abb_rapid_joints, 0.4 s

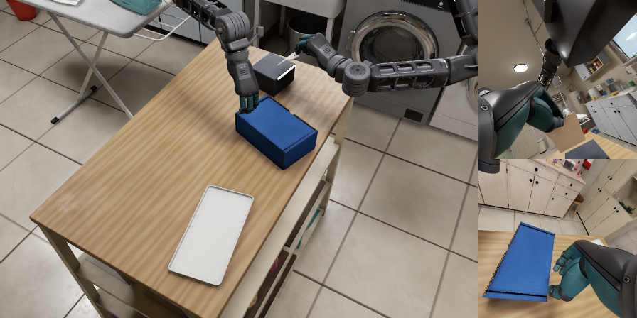R joints 47 51 -66 118 56 -69 18, 436 -132 992, -17 -14 -98, 70 68 -22, 30, tips 15 25 124, 21 69 126, 4 70 125, -12 70 121. L joints 23 43 -66 117 134 -53 -89, 200 -41 1048, -45 -68 -57, 17 56 -81, 0, tips 15 -41 124, 20 -52 125, 5 -52 125, -13 -48 122. Torso joints 637. Base. Camera 1308 248 1837, -59 -28 -76, -41 91 -1
T_ROB_R: MoveAbsJ [47.4,51.0,-66.4,118.3,56.1,-68.7,18.4], vmax, fine, tool0;
T_ROB_R: g_MoveTo 29.7;
T_ROB_R: Set_thumb [15.3,24.6,124.1];
T_ROB_R: Set_index [20.9,69.2,125.6];
T_ROB_R: Set_middle [4.1,69.5,125.2];
T_ROB_R: Set_ring [-12.4,70.0,121.4];
T_ROB_L: MoveAbsJ [23.5,43.4,-66.0,116.6,133.8,-53.5,-88.8], vmax, fine, tool0;
T_ROB_L: g_MoveTo 0.0;
T_ROB_L: Set_thumb [15.0,-41.3,124.0];
T_ROB_L: Set_index [20.0,-52.0,125.5];
T_ROB_L: Set_middle [4.7,-51.6,125.4];
T_ROB_L: Set_ring [-12.7,-47.5,122.0];
Set_torso [637.3];
Set_base [0.0,0.0,0.0];

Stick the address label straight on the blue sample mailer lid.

T_ROB_R: MoveAbsJ [45.4,56.7,-66.8,125.1,59.1,-66.3,13.0], vmax, fine, tool0;
T_ROB_R: g_MoveTo 29.6;
T_ROB_R: Set_thumb [15.4,24.3,124.1];
T_ROB_R: Set_index [20.9,69.4,125.6];
T_ROB_R: Set_middle [4.1,70.1,125.0];
T_ROB_R: Set_ring [-12.4,70.2,121.4];
T_ROB_L: MoveAbsJ [33.2,36.6,-62.3,98.7,140.8,-69.0,-88.0], vmax, fine, tool0;
T_ROB_L: Set_thumb [16.9,-57.1,118.2];
T_ROB_L: Set_index [19.6,-41.5,121.3];
T_ROB_L: Set_middle [4.9,-45.5,122.5];
T_ROB_L: Set_ring [-12.7,-47.4,122.0];
Set_base [-0.1,0.1,0.0];
